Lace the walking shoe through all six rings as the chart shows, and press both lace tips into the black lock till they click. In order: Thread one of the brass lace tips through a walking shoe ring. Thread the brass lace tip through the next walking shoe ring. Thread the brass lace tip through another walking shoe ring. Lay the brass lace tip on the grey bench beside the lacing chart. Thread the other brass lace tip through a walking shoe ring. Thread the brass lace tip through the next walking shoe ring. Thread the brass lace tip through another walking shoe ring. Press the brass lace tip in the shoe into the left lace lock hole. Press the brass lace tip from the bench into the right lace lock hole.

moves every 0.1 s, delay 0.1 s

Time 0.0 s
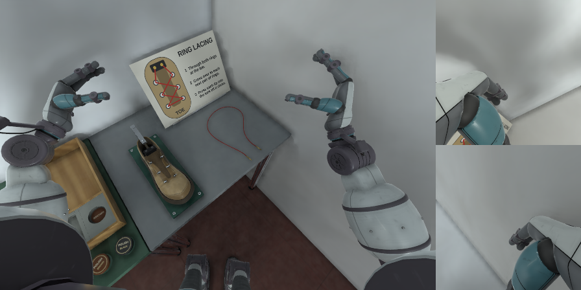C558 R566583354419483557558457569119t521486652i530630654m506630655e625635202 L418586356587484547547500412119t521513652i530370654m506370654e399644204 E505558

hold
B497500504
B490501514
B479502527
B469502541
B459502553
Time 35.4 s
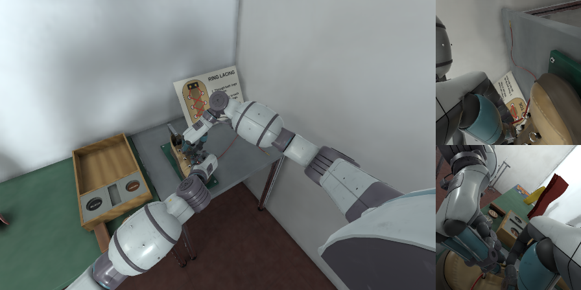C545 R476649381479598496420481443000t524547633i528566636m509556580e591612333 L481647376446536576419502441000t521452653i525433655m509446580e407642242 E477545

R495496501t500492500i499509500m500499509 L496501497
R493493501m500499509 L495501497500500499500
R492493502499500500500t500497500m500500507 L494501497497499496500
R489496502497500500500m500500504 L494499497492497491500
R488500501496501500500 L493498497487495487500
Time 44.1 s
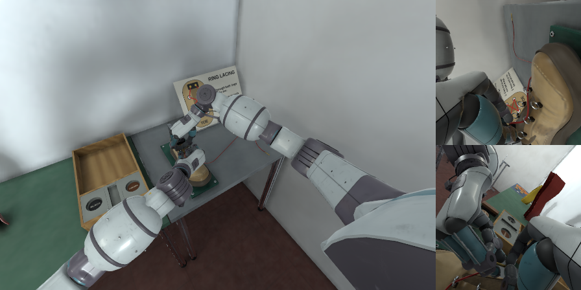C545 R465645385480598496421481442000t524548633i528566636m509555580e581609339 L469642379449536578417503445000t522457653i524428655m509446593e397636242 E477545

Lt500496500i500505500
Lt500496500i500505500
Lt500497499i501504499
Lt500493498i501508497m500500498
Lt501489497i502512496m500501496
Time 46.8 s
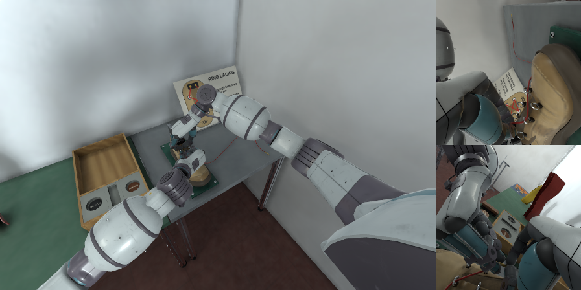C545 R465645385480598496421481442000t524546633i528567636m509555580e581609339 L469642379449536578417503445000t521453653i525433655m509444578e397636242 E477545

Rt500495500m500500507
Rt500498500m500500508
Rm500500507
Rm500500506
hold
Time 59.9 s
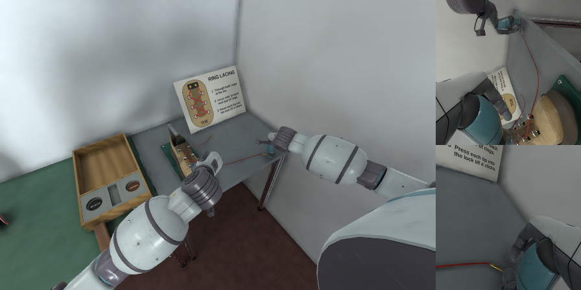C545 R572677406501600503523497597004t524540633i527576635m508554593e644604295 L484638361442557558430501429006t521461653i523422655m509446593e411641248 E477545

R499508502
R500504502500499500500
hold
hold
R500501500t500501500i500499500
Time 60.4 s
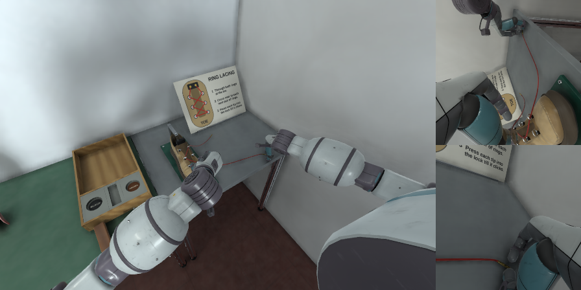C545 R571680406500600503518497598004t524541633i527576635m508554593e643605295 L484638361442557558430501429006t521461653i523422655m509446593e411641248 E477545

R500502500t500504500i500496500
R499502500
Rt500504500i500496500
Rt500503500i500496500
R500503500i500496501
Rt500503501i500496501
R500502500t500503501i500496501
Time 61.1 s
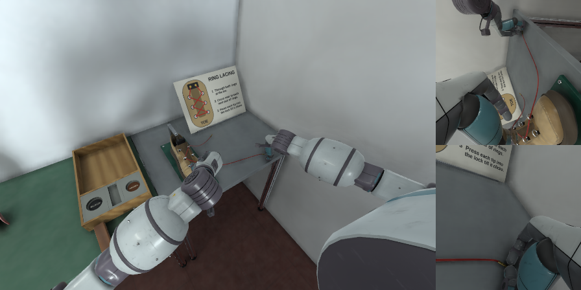C545 R570680406500600503518497598000t524546633i527569635m508554593e643605295 L484638361442557558430501429006t521461653i523422655m509446593e411641248 E477545

Rt500504500i500496500
Rt500504500
Rt500501499i500499499
Rt501503498i501497498m500500497
Rt501504497i501496497m500499496
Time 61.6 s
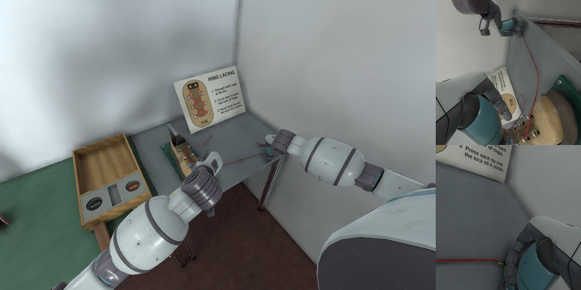C545 R570680406500600503518497598000t524548633i528567635m508554592e643605295 L484638361442557558430501429006t521461653i523422655m509446593e411641248 E477545

Ri501495498
Rt501505498m500500496
Rm500500496
hold
R499501499m500500496
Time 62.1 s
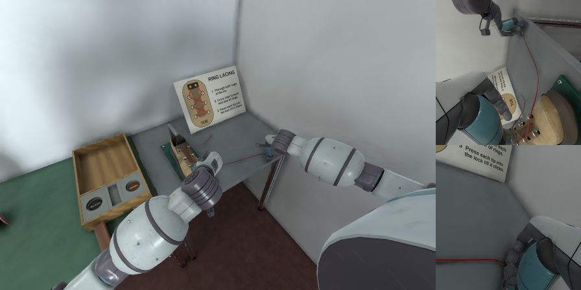C545 R570680406500600503518497598000t524548633i528567635m508554586e643605295 L484638361442557558430501429006t521461653i523422655m509446593e411641248 E477545

R498494499500498500500 L503500501499501499500
R496487498501495500500m500500496 L505500502e500498505
R489482496502487500500 L506500502499501499500
R481483493502479500500m500501497 L507502501498501499500
R476484491503473501500 L507502500498501498500
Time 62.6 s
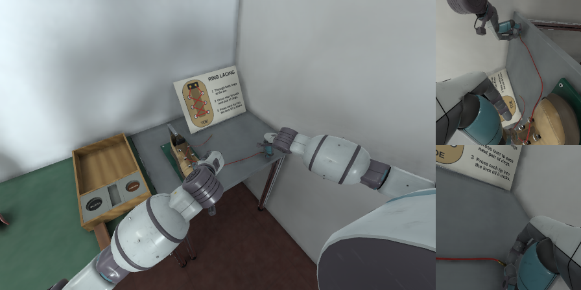C545 R567675405500600505505495600000t524548633i528567635m508554581e646602295 L487638362444559558429501430006t521461653i523422655m509446593e411641250 E477545

R475484490503471502500 L507501501498502498500
R475484490503470502500m500501499 L507501501
R474483491503470502500 L507500502498501499500
R474484491502470502500 L507501502498501498500
R473485490502470502500 L506500502498502498500
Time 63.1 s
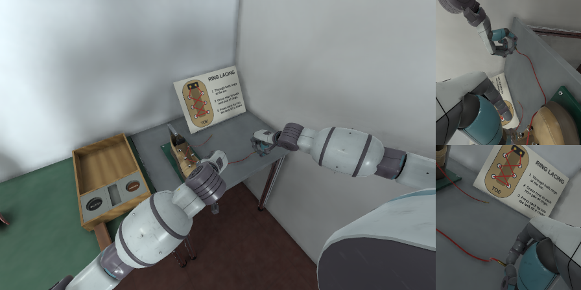C545 R553667400495599509455490589000t524548633i528567635m508556579e651588298 L490638362446562557427500431006t521461653i523422655m509446593e413641252 E477545

R471485490503470502500 L506501501
R469486489503470502500 L506501501499501499500
R467487488502471502500 L506501501498501498500
R464489488502471502500 L506501502498502498500
R461490487502470502500 L507501502498502499500
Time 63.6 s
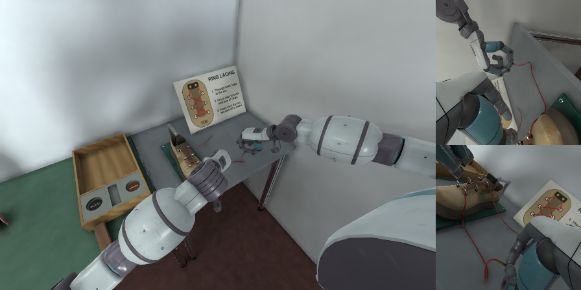C545 R537660394489599510416485553000t524548633i528567635m508556579e650581305 L494639363450565556426500433006t521461653i523422655m509446593e415641253 E477545

R459491486502470502500 L507501502498501499500
R458491486502470502500 L507500501498501498500
R458491486502470502500 L506500501499502498500
R458491486502470501500 L506501502499502498500
R458491487502470501500 L505501503
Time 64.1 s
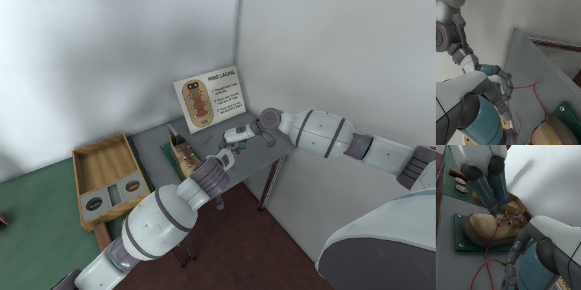C545 R516655387481598507402481502000t524548633i528567635m508556579e638591314 L497639364453568556424500435006t521461653i523422655m509446593e417641255 E477545

R461492489503471501500 L504501505498501499500
R464492492502473501500 L502502508
R466493494502474500500 L500502511
R470494496502477500500e460506525 L499503511
R481496498501486500500 L499502508
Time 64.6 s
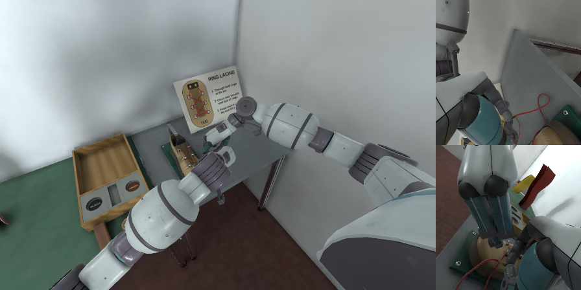C545 R497651382477597502413481454000t524548633i528567635m508556579e618601326 L499640368454570555423500436006t521461653i523422655m509446593e418640257 E477545

R493498499
R500500499
hold
hold
hold
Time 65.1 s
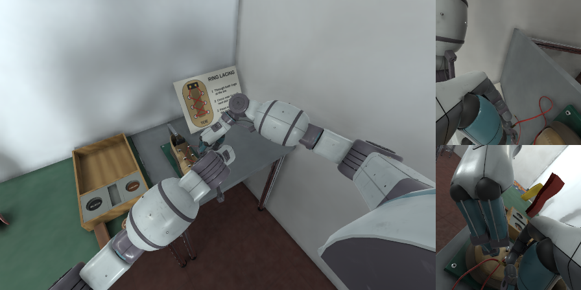C545 R494650382477597500417481448000t524548633i528567635m508556579e611602330 L499640369454570555423500436006t521461653i523422655m509446593e418639258 E477545

R499501501 L499501501
R499501501500499500500 L499501500
hold
L500500500
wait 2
L500501500501501500500
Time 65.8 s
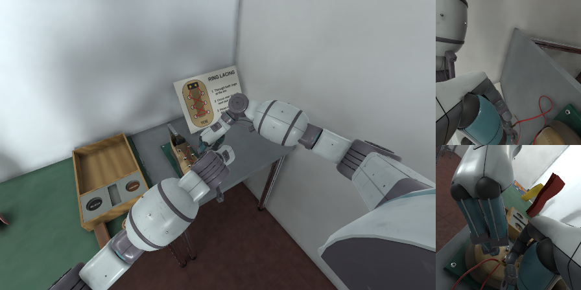C545 R494651382477597500417481447000t524548633i528567635m508556579e611602330 L498641369454570555423500436006t521461653i523422655m509446593e418639258 E477545

L500505503505504503500
L499510506509507505500
L498513507510509506500
L497512508510509506500
L498510508509507505500
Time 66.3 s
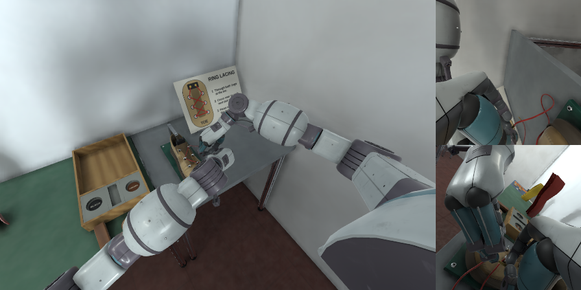C545 R494651382477597500417481447000t524548633i528567635m508556579e611602330 L498644372455561566418501443006t521461653i523422655m509446593e414639255 E477545

L498508507507505504500e490497497
L498506507
L497503507
hold
L500500501
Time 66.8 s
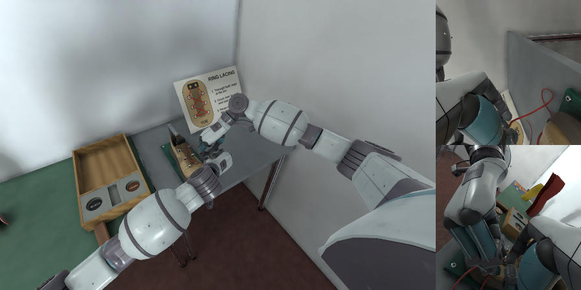C545 R494650382477597500417481447000t524548633i528567635m508556579e611602330 L497647376457551574414501449006t521461653i523422655m509446593e410638254 E477545

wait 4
L500499500
hold
hold
L501500500
hold
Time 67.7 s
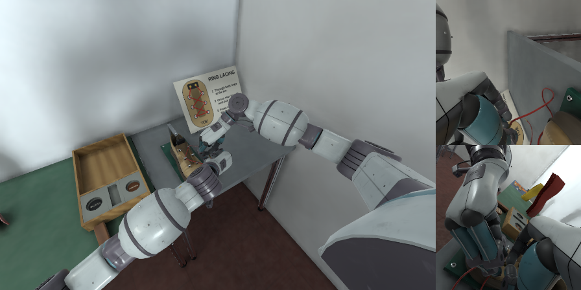C545 R494650382477597500417481447000t524548633i528567635m508556579e611602330 L497646376457551574414502449006t521461653i523422655m509446593e410638254 E477545

Lt500498500i500501500
L499501500t500495500i501505500
L499501501t500495500
Lt500495500i501505500
Lt500496500i500505500
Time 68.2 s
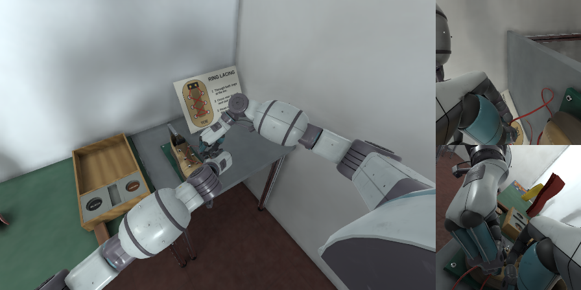C545 R494650382477597500417481447000t524548633i528567635m508556579e611602330 L497647376457551574414502449000t522457653i524427655m509446593e410638254 E477545

Lt500496500
Lt500496500i500505500
Lt500495500i501505500
Lt500498499i501503499
Lt500493498i501507498m500500498
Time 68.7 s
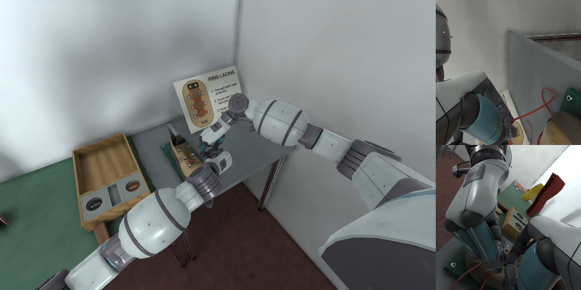C545 R494650382477597500417481447000t524548633i528567635m508556579e611602330 L497647376457551574414502449000t522453654i525431656m509446593e410638254 E477545

L500500500t501489496i502511496m500501496
Lt501488497i502512497
Lm500500496
Rt500503498 Lm500500496
R499500499t500501499i500499499 Li501511496m500500496
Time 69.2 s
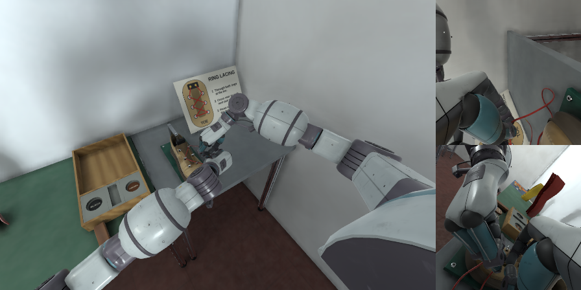C545 R494650382477597500417481447000t524548633i528567635m508556579e611602330 L497647376457551574414502449000t522452654i525433656m509447588e410638254 E477545

Rt500499500i500501500 L499500500t501488496m500500496
R498500499
R498500500t500499500i500502500 L498501499m500500496
R497499500t500498500i500503500m500500501 L498501499
R496498501t500496500i499504500 L497501498m500499497
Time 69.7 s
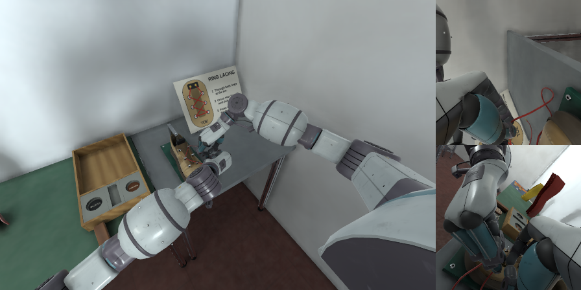C545 R493650382477597500417481447000t524547633i528568635m508556579e611602330 L497647376457551574414502449000t521452654i525433656m509447582e410638254 E477545

R493495501t500493500i499507500m500499506 L495501497
R490494501499500500500i499506500m500498509 L491502494498499498500
R482496497498500500500t500497500m500499509 L486502491495497495500m500498498
R476501493496499499500m500500507 L481503488492495492500
R471505490495499499500m500501505 L478504485489493490500
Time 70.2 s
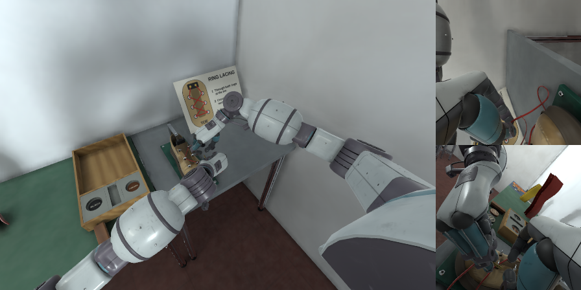C545 R487648381477597498417480447004t524540633i527576635m508554589e607603332 L492648373458557571415503447000t521452654i525433656m509444579e407638251 E477545

R469506490495499500500 L476504485488492489500
R469506489495499500500 L477504486488492489500
R473506489495499500500 L478505487488493490500
R481506492 L484506492492495494500
R491506496498500500500e492501502 L491506497496497497500
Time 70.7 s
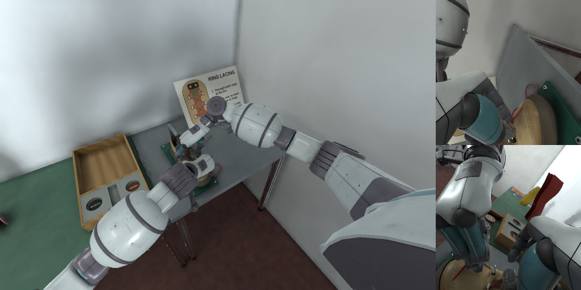C545 R472651375478597488418475448005t524540633i527576635m508555592e594608335 L480651365463577552424506436000t521452654i525433656m509444578e402638245 E477545

R497504499499500500500
L500501500
hold
hold
R500499500
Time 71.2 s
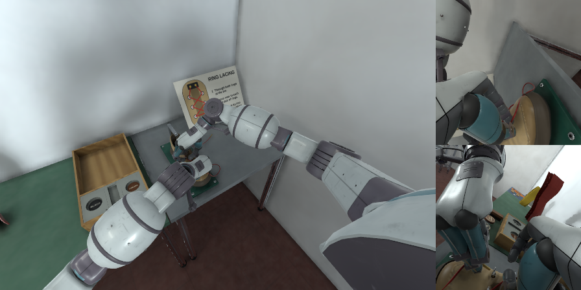C545 R470653375478597487418475448005t524540633i527576635m508555592e591608336 L479653364463578550425506434000t521452654i525433656m509444578e401638243 E477545

hold
R501499500
R501499500
hold
hold
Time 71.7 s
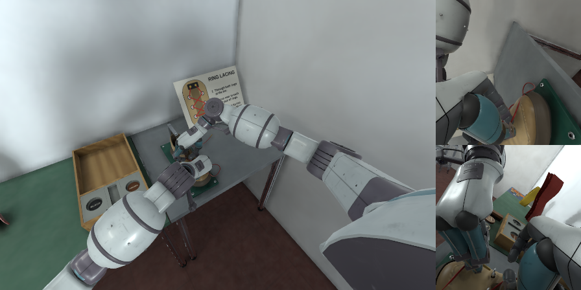C545 R471653375478597488418475448005t524540633i527576635m508555592e592608336 L479653364463578550425506434000t521452654i525433656m509444578e401638243 E477545

R500502499504501497500 L498502501503500503500
R499504498508502493500 L497504503507500506500
R499504497510502491500 L497504503509500507500
R499504497510502491500 L497503503510500507500
R500504497509502491500 L497503504510500507500
R500505497509502491500 L497504504510499507500e503505492
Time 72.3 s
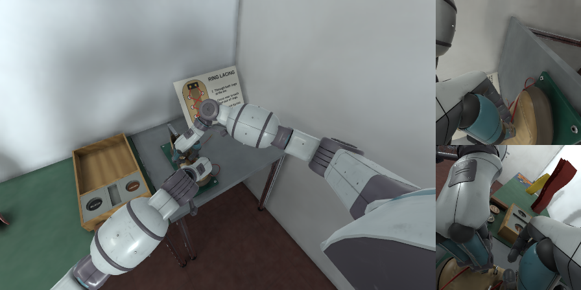C545 R471654375489599500415491448005t524540633i527576635m508555592e593605337 L477654366456568558424507435000t521452654i525433656m509444578e402640241 E477545

R499505498510502491500 L497503505510499508500
R499505498509502492500 L497503504510500507500
R500505498506502495500 L499502502507500505500
R501505499 L499501501
R501505500
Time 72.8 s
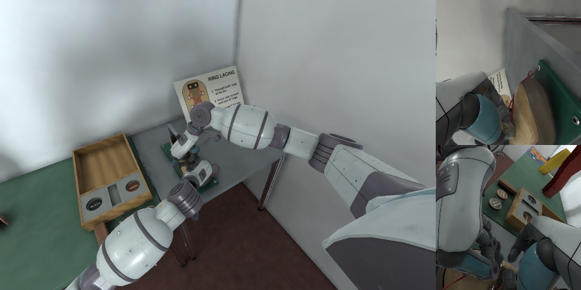C545 R471657374504599516413511451005t524540633i527576635m508555592e592603339 L476654368448553567424508435000t521452654i525433656m509444578e403643236 E477545

R501505501
R500504500
R500502500
hold
hold
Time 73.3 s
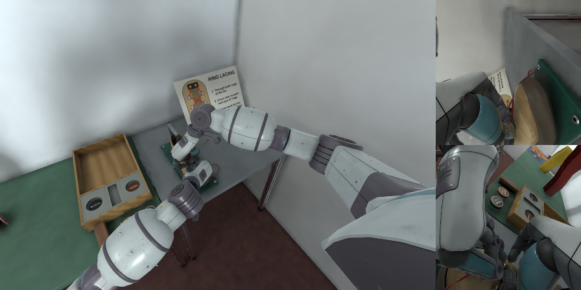C545 R472659374504599516413511452005t524540633i527576635m508555592e592603339 L476654369448552568424508435000t521452654i525433655m509444578e403643236 E477545

Rt500504500i500497500
Rt500505500i500495500
Rt500505500
Rt500504500i501495500
Rt500503500i501495500
Rt500503500i501495500
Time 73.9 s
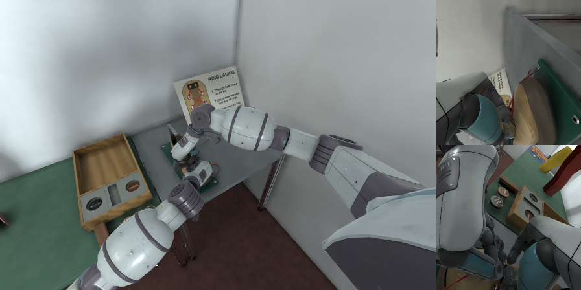C545 R472659374504599516413511452000t524546634i527572636m508555592e592603339 L476654369448552568424508435000t521452653i525433655m509444578e403643236 E477545

Rt500504500i501494500
Rt500499500i501494499
Ri500498499
Rt500504498i500496498m500500499
Ri500496498m500500497
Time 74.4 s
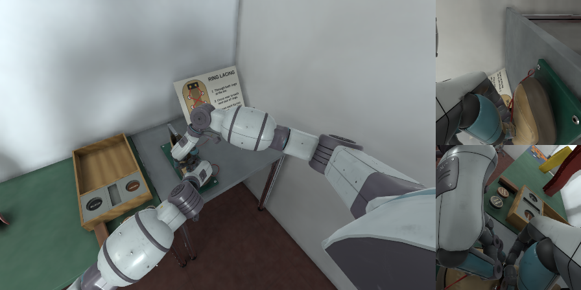C545 R471659374504599516413511452000t524547634i528566636m508555592e592603339 L476654369448552568424508435000t521452653i525433655m509444578e404643236 E477545

Rm500500496
Ri501496498m500500496
Lt501490497i502510497m500501501
R500500500m500500498 L500501500t500498499i500502499m500501506
Lt500506500i499492500m500501510
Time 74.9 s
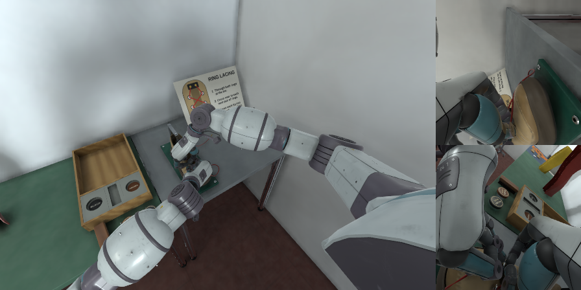C545 R472659374504599516413511452000t524549633i528566636m509555588e592603339 L476654369448552568424508435000t521452654i525433655m509444579e404643236 E477545

Lt500509499i499490499m500499509
Rt501505498i501495497m500500498 Lt500509499i499489499m500500508
Rm500500496 Lt500505500i499491500m500501506
Rt501504498i501496498 Li499494500m500500502
Rm500500496 Li500499500m500500501
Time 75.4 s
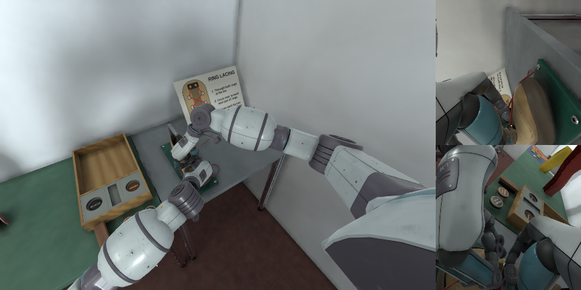C545 R472659374504599516413511452000t524549633i528566636m509555585e592603339 L476655368448552568424508435007t521461653i524422654m509445592e404643236 E477545

L501499499
R499500501t501505498i501495497m500501497 L502499498i500501501
R499498502502499502500t500504498i500496497 L503498496i500502501
R498495503507499507500 L503498495
R499493504511500511500 L503498495
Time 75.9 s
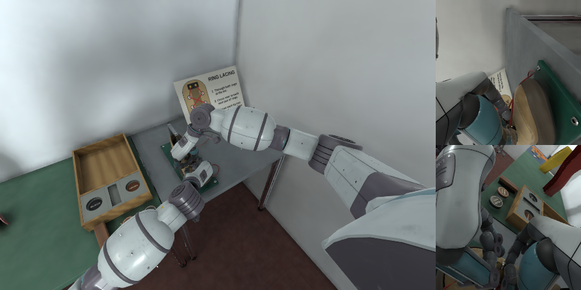C545 R471659374503599517413511451000t524549633i528566636m509556580e592603338 L476654368448552568424508435008t521462653i523421655m509445593e404643236 E477545

R499493503511500513500i501495498 L504498494
R500491503506499513500t501505497i501494497 L504495495500498501500
R501490503499498511500t501506497i501493497m500500499 L503492498500495502500
R501490504492496508500 L502488500500493503500
R501490505486494504500t501507497i501493496 L502486501500492504500
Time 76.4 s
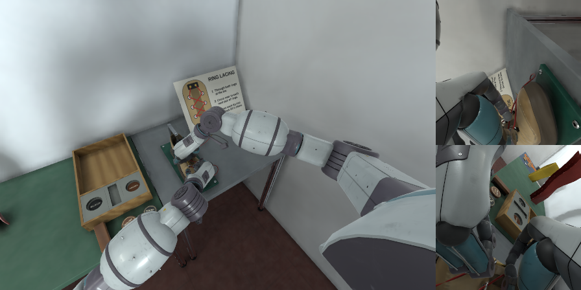C545 R470654377483594528413499451000t524549633i528566636m509556579e602605334 L478652366445551566426507433007t521462653i524422655m509445593e406644236 E477545

R500489505482492501500t501507496m500500501 L502484501500491505500
R500488504481490498500t502508496i502492495e474494516 L502484501500490505500
R499491503484491498500e475494514 L502487501500491504500
R499495502 L501493500
hold
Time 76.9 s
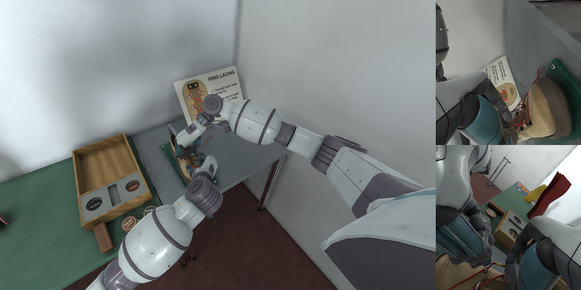C545 R470649377479598498420482442000t524549634i528566636m509556580e593603338 L478644365432547557437502423007t521462653i524422655m509445593e416647241 E477545

L500500499500500501500
R500500499500500499500m500500499
hold
hold
L500501500
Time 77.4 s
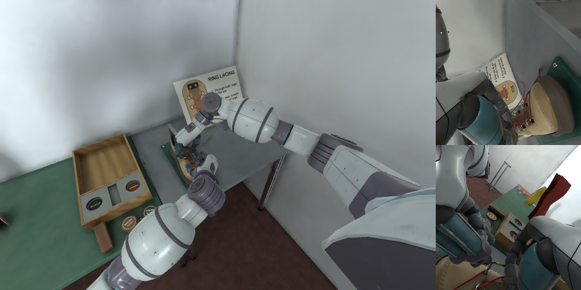C545 R470649378480598496421481442000t524549634i528566636m509556579e592603339 L478644365431546556438502422007t521462653i524422655m509445593e417647242 E477545

R500501500 L500501500
hold
hold
hold
L496503505502508502500
L493506509504515503500
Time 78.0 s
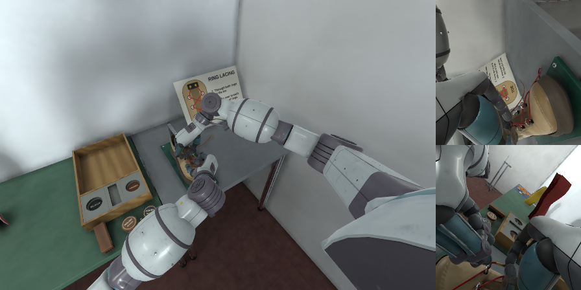C545 R470649378480598496421481442000t524549634i528566636m509556579e592603339 L478644365431546556438502422007t521462653i524422655m509445593e417647242 E477545

L490507511505516503500
L490505510504514502500
L493503510502509501500e477487501
L496502508
L498501505
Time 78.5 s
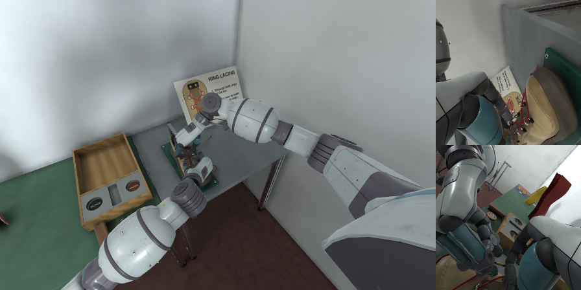C545 R470649378480598496421481442000t524549634i528566636m509556579e592603339 L475646371443539573422503438007t521462653i524422655m509445593e403641240 E477545

hold
hold
R499500500
hold
hold
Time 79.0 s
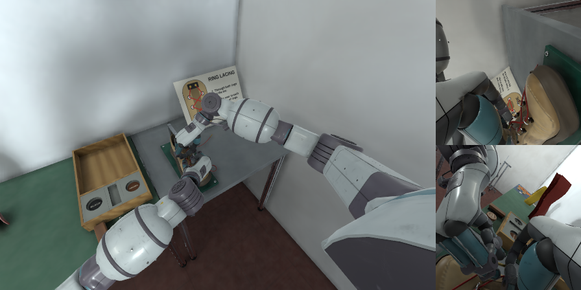C545 R470649378480598496421481442000t524549634i528566636m509556579e592603339 L474646372444539573421503438007t521462653i524422655m509445593e401640240 E477545

hold
L501499500
hold
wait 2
Lt500497500i501505500
L499501500t500495500i501506500
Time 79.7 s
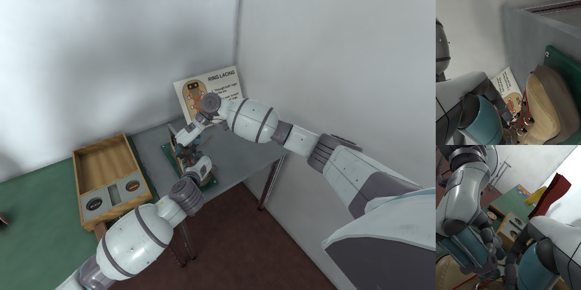C545 R470649378480598496421481442000t524549634i528566636m509556579e592603339 L475646372444539573421503438007t521462653i524422655m509445593e401640240 E477545

Li501507500
Lt500495500i501507500
Lt500496500i501507500
Lt500496500
Lt500495500i500503499
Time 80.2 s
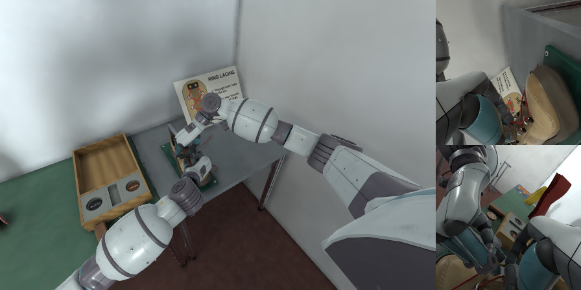C545 R470649378480598496421481442000t524549634i528566636m509556579e592603339 L474646372444539573421503438000t522455653i525431656m509445593e401640240 E477545

Lt500498500i500505499
Lt500495498i501509497m500501499
Lt501491497i502513496m500501496
Lt501490497i502513496
Lt501490497m500500496
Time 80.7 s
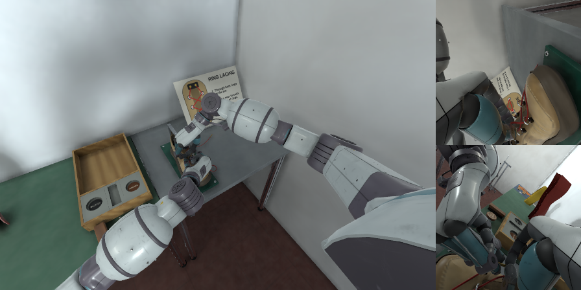C545 R470649378480598496421481442000t524549634i528566636m509556579e592603339 L474646372444539573421503438000t521454653i525434655m509446591e401640240 E477545

Lm500500496
Lt501489497i502512496m500500496
Lm500500496
Rt501504498i501496498
R501501501t500501500i500499500 L501500500m500500496
